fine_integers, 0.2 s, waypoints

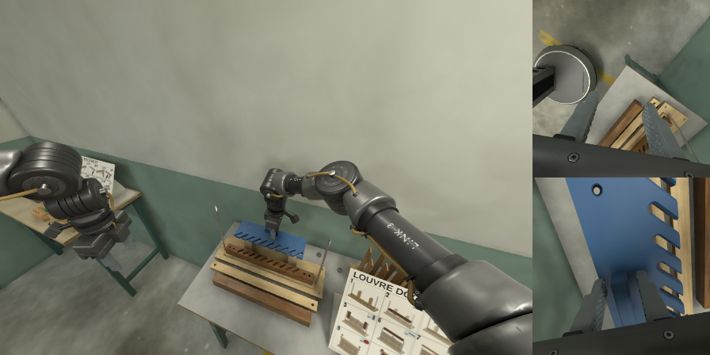R 637 -101 203, 0 0 -100, -89 45 0, 36. L 460 351 384, 0 0 -100, 100 -9 0, 52. Base. Camera 138 -9 836, 82 -9 -56, -11 -99 0
63652,-10056,20295,-16408,26790,35,3554,46000,35074,38384,-23148,-21232,6,5196,0,0,0

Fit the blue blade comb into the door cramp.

63666,-10088,21077,-16400,26785,43,3569,45999,35056,38407,-23148,-21232,2,5196,2,0,3
